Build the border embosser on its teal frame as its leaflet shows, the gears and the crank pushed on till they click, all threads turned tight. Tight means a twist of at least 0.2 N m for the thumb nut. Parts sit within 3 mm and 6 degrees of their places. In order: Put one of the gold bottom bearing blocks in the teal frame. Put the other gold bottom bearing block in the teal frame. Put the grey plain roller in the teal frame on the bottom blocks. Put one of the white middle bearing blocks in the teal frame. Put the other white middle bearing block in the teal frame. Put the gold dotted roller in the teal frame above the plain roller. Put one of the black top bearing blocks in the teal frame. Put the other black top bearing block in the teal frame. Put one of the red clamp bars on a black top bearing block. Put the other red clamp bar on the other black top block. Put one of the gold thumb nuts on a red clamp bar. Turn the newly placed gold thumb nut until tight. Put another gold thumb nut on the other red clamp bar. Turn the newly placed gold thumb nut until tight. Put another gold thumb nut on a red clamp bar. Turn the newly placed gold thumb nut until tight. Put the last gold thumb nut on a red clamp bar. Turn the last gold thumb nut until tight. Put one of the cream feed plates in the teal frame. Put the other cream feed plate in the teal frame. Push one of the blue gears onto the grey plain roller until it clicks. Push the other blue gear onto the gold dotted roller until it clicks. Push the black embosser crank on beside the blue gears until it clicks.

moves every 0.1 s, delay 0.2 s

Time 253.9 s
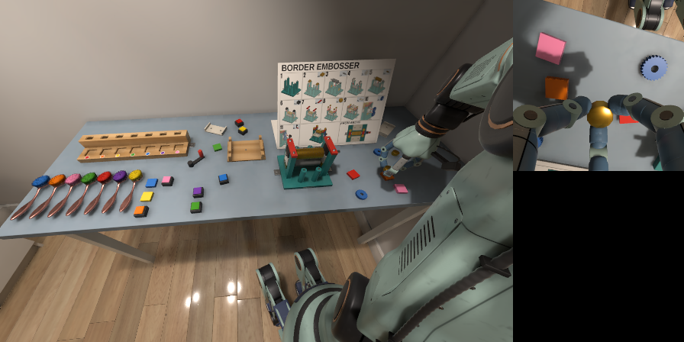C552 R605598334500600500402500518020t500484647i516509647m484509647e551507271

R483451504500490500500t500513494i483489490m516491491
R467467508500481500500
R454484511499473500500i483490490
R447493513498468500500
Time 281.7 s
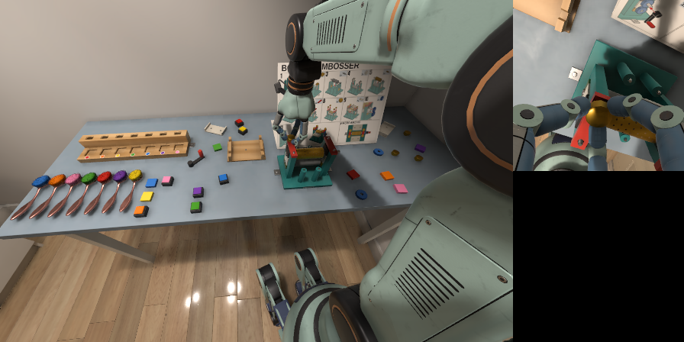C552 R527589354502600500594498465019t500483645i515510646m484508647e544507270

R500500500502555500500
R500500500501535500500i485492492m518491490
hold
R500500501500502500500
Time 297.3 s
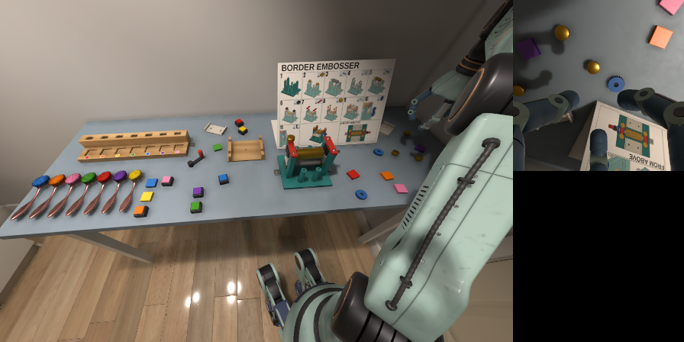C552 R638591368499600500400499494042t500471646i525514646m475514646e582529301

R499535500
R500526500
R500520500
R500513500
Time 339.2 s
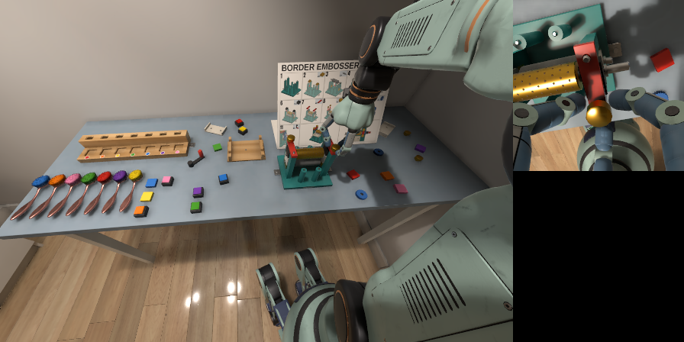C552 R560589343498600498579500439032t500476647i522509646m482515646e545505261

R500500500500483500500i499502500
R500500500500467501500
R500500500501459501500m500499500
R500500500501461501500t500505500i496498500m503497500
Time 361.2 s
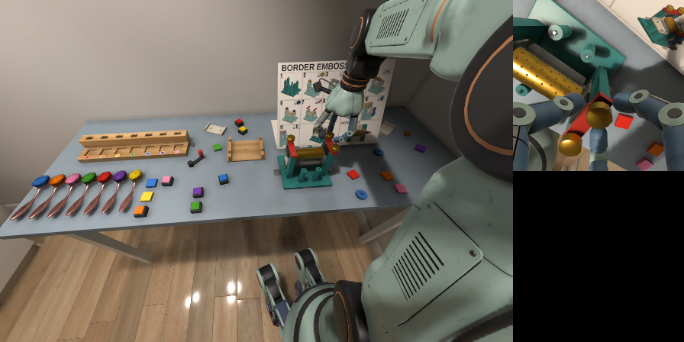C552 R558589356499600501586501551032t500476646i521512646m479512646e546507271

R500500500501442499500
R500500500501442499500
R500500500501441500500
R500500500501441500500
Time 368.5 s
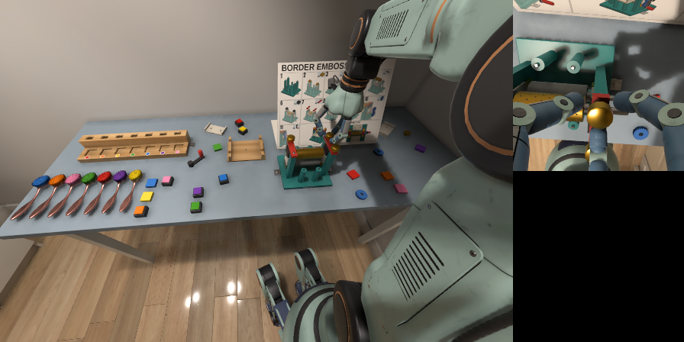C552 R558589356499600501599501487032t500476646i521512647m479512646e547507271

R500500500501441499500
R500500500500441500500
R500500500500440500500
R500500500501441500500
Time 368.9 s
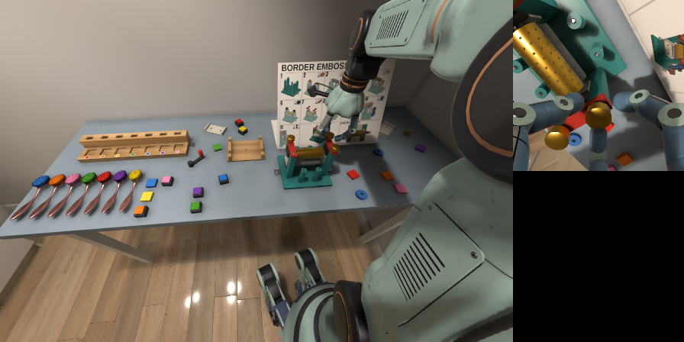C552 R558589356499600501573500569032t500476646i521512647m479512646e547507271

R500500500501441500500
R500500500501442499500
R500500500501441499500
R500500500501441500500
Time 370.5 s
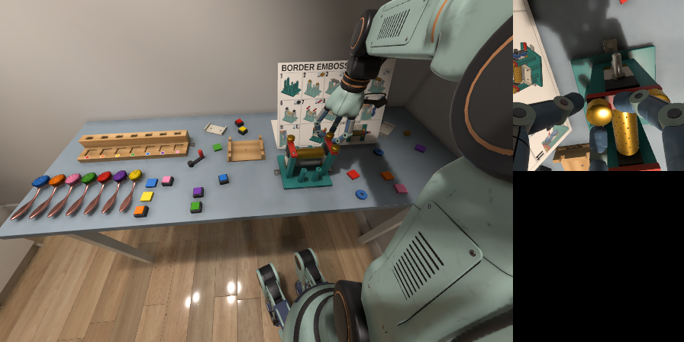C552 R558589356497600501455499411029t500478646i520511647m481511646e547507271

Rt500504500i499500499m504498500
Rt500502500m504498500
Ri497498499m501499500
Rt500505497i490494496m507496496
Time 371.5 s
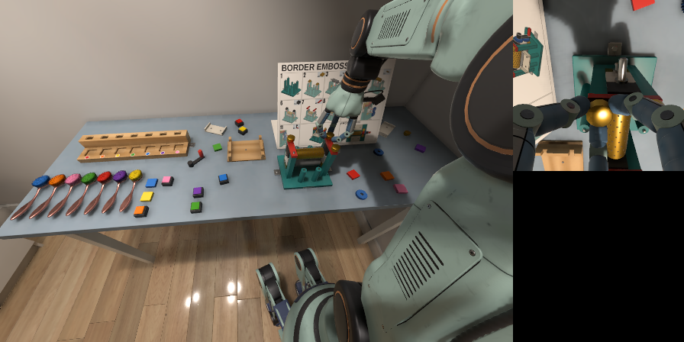C552 R558589356497600501453500412020t500482646i517509647m486508646e547507271

R500500500499559500500t500511495i485492492m513493493
R500500500499559501500t500512494i483491491m514492492
R499500500499559501500t500513494m515492492
R499499499499560501500
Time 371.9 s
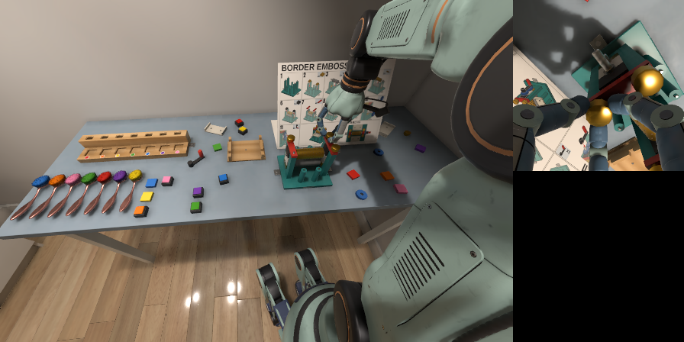C552 R558589356498600501401498487019t500482646i517509647m486508646e546507271

R499499499499559501500
R499500500499560501500
R498500500499559500500
R498499500499559500500
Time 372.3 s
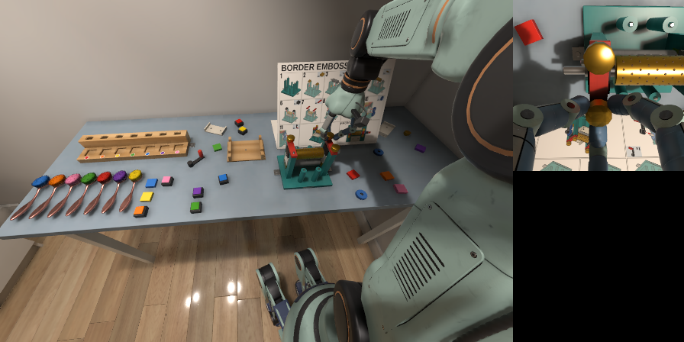C552 R559589356498600501428498570019t500482646i516509647m486508646e546507271

R498499500499559501500
R498500500500560501500
R498500500500559501500
R498499501499560501500
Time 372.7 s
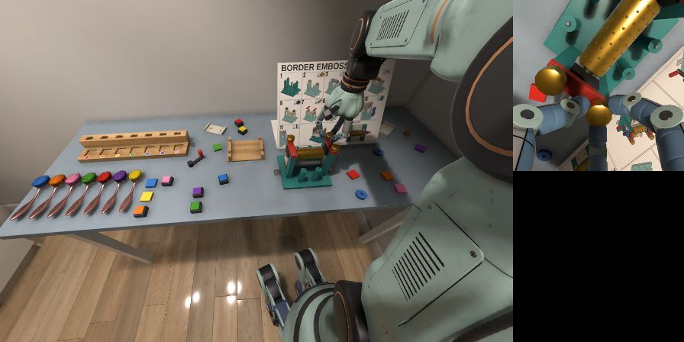C552 R559589356499600501508499600019t500482646i516509647m485508646e546507271

R498499501499559501500
R498500501500560501500
R498500501500560500500
R498499502499560501500
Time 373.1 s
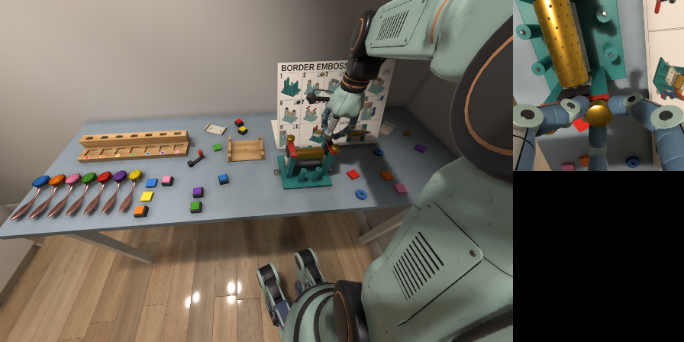C552 R559589356499600500576501565019t500482646i516510647m485508646e546507271

R498499502499558501500
R499500502500559500500i485489491m516492491
R499500502500559500500
R499499501500559501500
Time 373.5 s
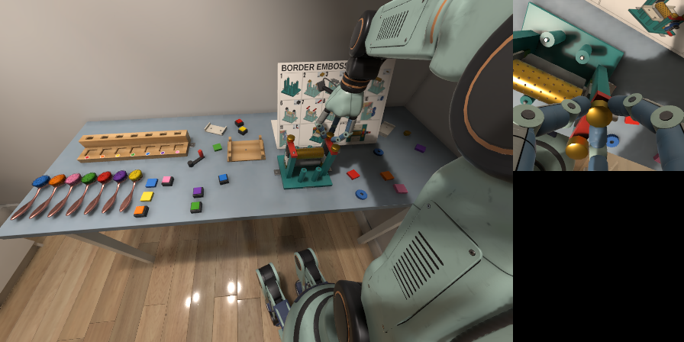C552 R558589356499600500595501470019t500483646i516510647m485508646e546507271

R500499502499560501500
R500500501499559500500
R500500501499556500500
R500499501500535500500
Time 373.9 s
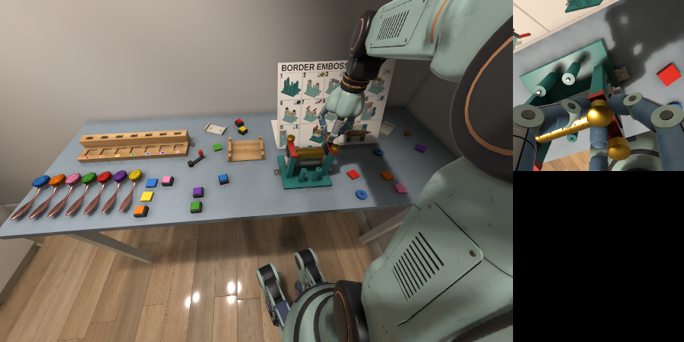C552 R558589356498600500537501407019t500483646i516509647m486509646e547507271

hold
hold
R500499501500500500500
hold
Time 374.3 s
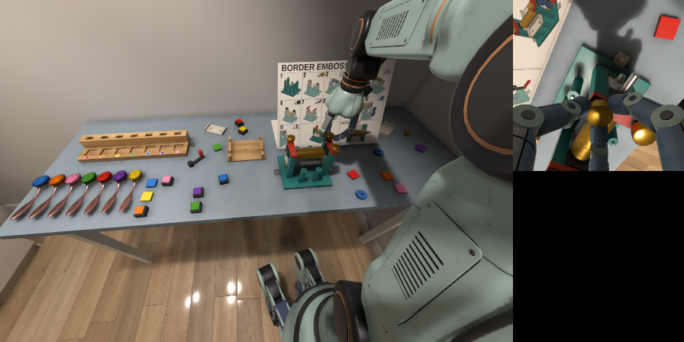C552 R558589356498600500507500400019t500483646i517509647m486509646e547507271

hold
Rt500509496i487492493m511493494
Rt500503499i495497498m504497498
Rt500499500i501500500m499501500
R500500500t500497500i503501500m497502500
R500500500t500495500i504502500m496502500
Rt500494500i504502499m495502500
Ri502502499
hold
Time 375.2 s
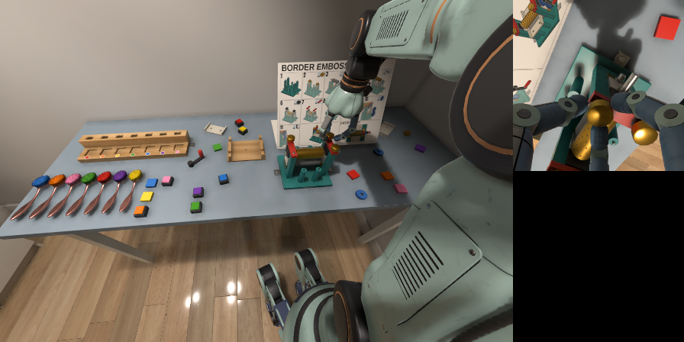C552 R558589356498600500507500400029t500478646i521512647m482511646e547507271

R500500500500496500500
R500500500501475500500
R500500500501453500500
R500500500501444500500
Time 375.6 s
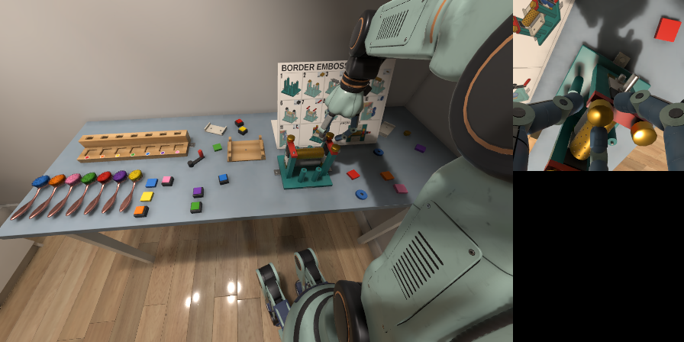C552 R558589356498600501523501403033t500475646i521513646m479512646e547507271

R500500500501441500500
R500500500501441499500i500499500
R500500500501440499500
R500500500501440500500
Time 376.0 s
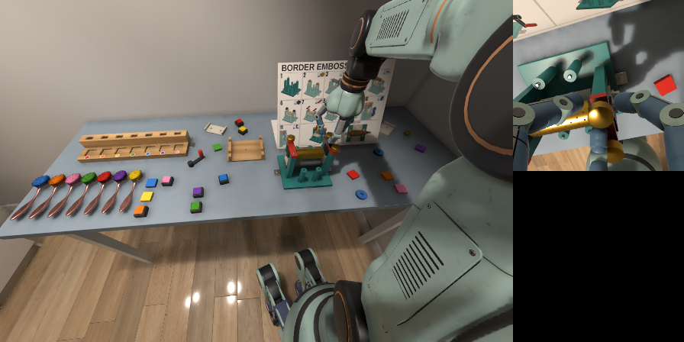C552 R558589356498600501589502454033t500475646i522513646m479512646e546507271

R500500500501441500500
R500500500501441499500
R500500500501442499500
R500500500500441500500
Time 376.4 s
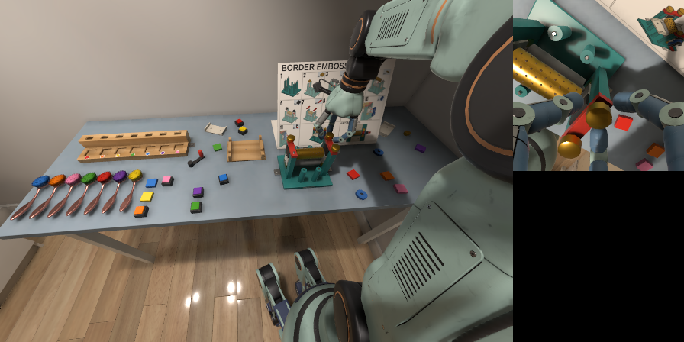C552 R558589356499600501586500550033t500475646i522512646m479512646e546507271

R500500500500440500500
R500500500501440499500
R500500500501441499500
R500500500501441500500
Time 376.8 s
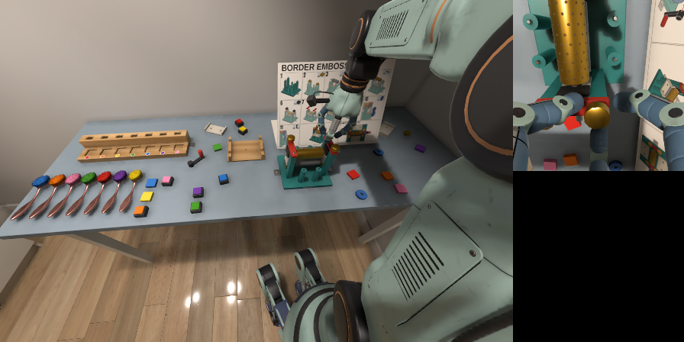C552 R558589356499600501515499599033t500475646i522512646m479512646e546507271

R500500500501441500500
R500500500501441500500
R500500500501442499500
R501500500501441499500
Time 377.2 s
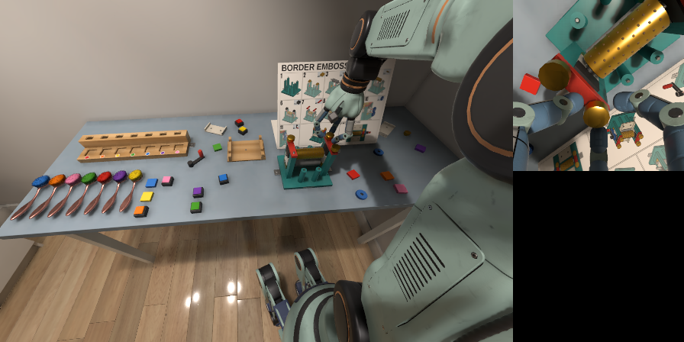C552 R558589356498600501432497573033t500475646i522512646m479512646e546507271

R500500500501441499500
R500500500501441499500
R500500500501441500500
R500500500501441500500
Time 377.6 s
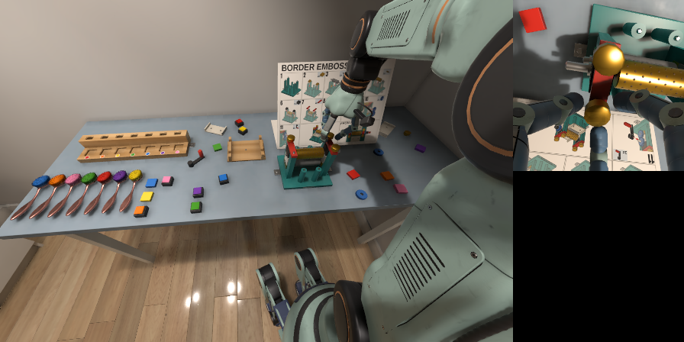C552 R558589356498600501400498505033t500475646i522512646m479512646e546507271

R500500500501440499500
R500500500501441499500
R500500500501445499500t500504500i497498500m504498500
R500500500500465500500
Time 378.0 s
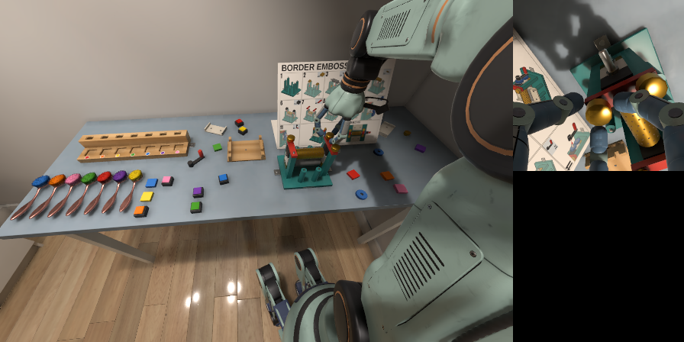C552 R558589356498600501433499426033t500475646i521512646m479512646e547507271

R500500500500488500500t500504500i496498500m504497500
Rt500504500i496498500m504497500
Rt500504500i501501500m504497500
R500500500500500500500t500504500i501501500m504498500
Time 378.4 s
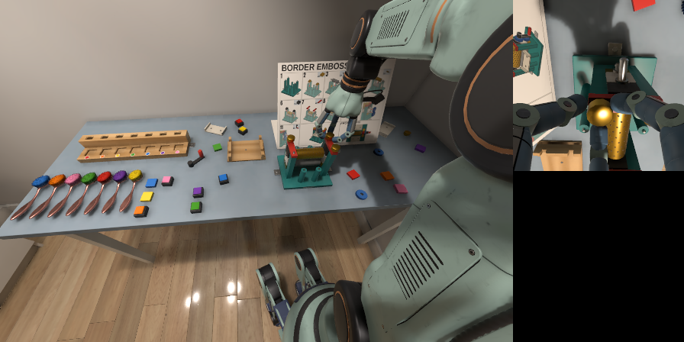C552 R558589356498600501459500409024t500480646i518510646m483510646e547507271

Rt500501500i497498499m502499499
Rt500505498i491495497m507496496
R500500500500504500500t500505497
R500500500500525500500t500507496i491495496m509495495
R500500500499547500500t500508496i490494495m510494494
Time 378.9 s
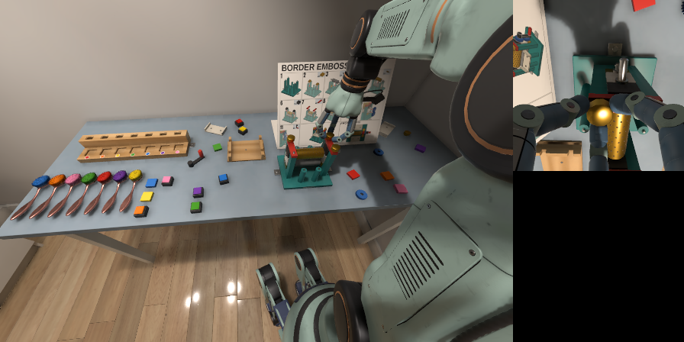C552 R558589356498600501453500412021t500482646i518510646m486509646e547507271

R500500500499557501500t500509496i488494494m511492494
R500500500499559501500t500510495i486494493m512491493
R500500499499559500500t500511495i484493493m513491493
R499500499499560500500t500512495m514491492
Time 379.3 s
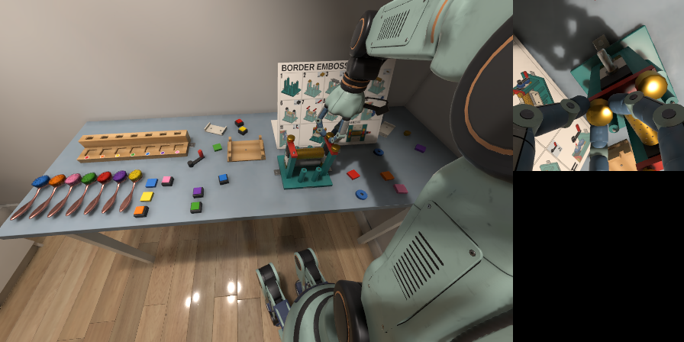C552 R558589356498600501406498466020t500482646i517509646m486508646e546507271

R499499499499560501500i485493493
R499500500499559501500t500513494
R499500500499559501500
R499500500499559501500
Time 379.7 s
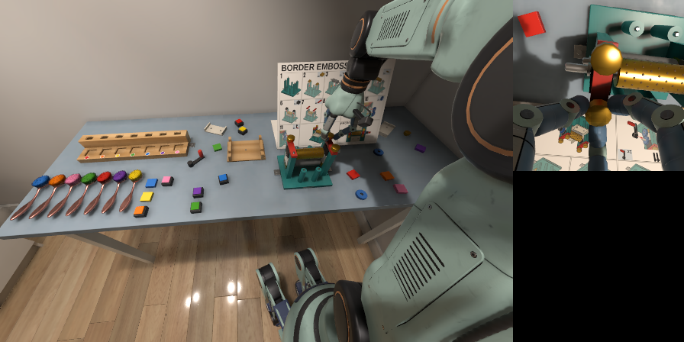C552 R559589356498600501415498552019t500482646i516509646m485507646e546507271

R498500500499560501500
R498500500499560500500
R498500500499559500500
R498500500500559501500
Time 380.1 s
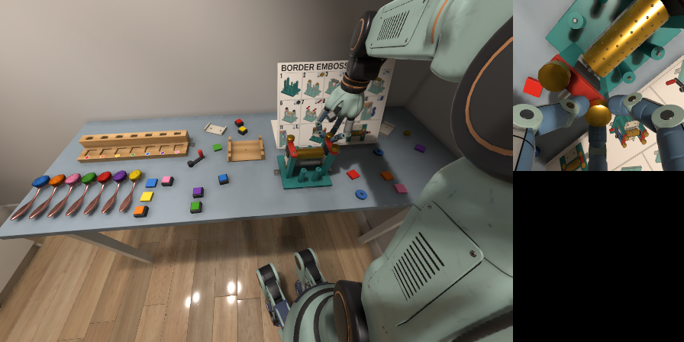C552 R559589356499600501487499599019t500482646i516509646m485507646e546507271

R498500501500560501500
R498500501499559501500
R498500501499559501500
R498500501500559501500i487491493m515491491
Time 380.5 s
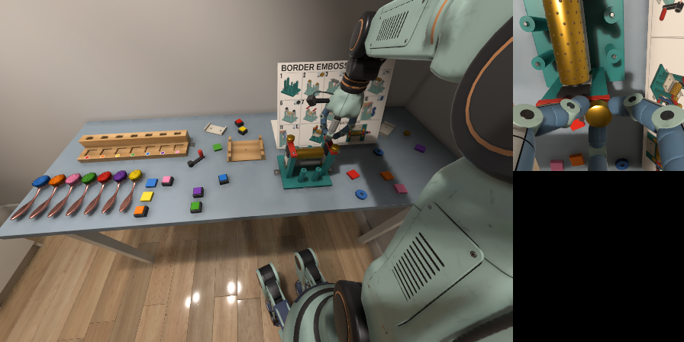C552 R559589356499600500577501564019t500482646i515510646m485508646e546507271

R498500501500559500500
R499500501499559500500
R499500502499558501500
R499500502500559501500
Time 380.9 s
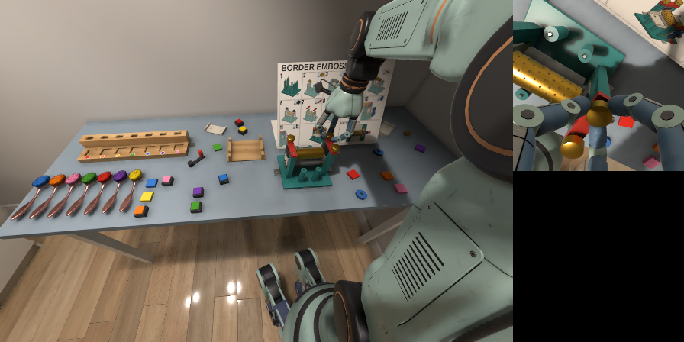C552 R559589356499600500600501492019t500483646i516510646m485508646e546507271

R499500501500560500500
R499500501499559500500
R499500501499559501500
R500499501500556501500
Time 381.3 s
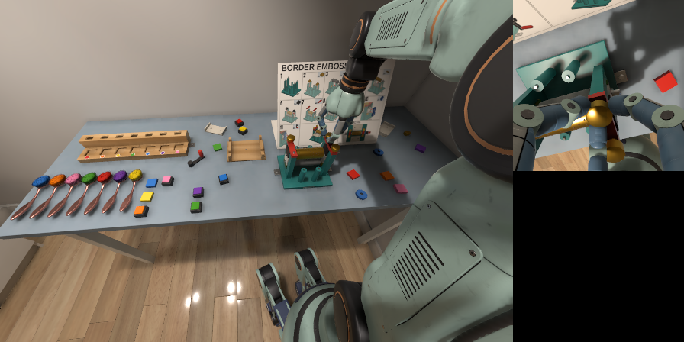C552 R558589356498600500547501412019t500483646i516510646m485508646e547507271

R500499501500534500500
R500500501500512500500t499512494i486491492m514489491
Rt499510495i489492494m512491493
Rt499511495i487491493m514490492
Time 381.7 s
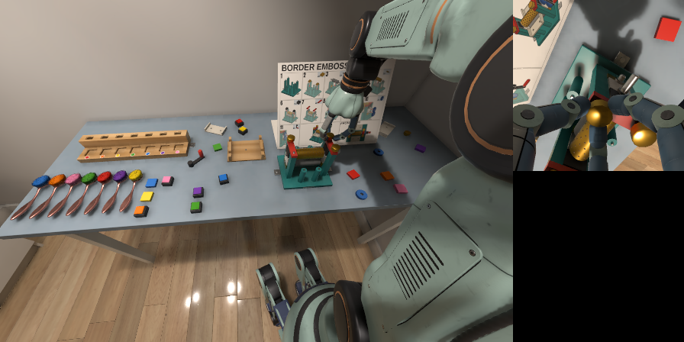C552 R558589356498600501507501400019t500483646i516510646m485508646e547507271

Rt499509496i489493494m511492494
Rt500503498i496497498m504497498
Rt500499500i501500500m499501500
Rt500497500i503501500m497502500
Rt500496500i503502500m496502500
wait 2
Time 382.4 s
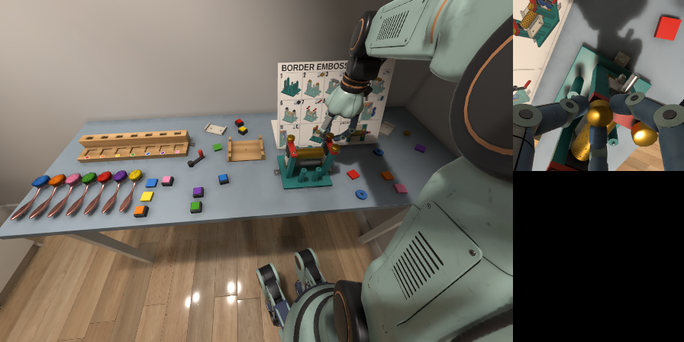C552 R558589356498600501507501400026t500480646i519511646m482510646e547507271

Rt500498500m498501500
R500500500500496500500i501500500
R500500500500478500500m499501500
R500500500500458500500t500499500
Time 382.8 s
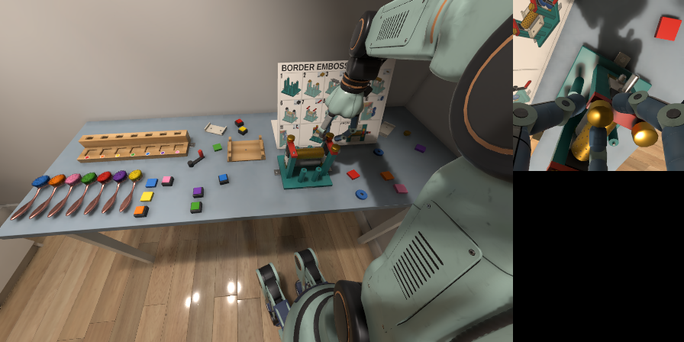C552 R558589356498600501508501400030t500477646i520512646m480511646e547507271

R500500500501448500500
R500500500501446500500m499501500
R500500499501446499500
R500500500501445499500
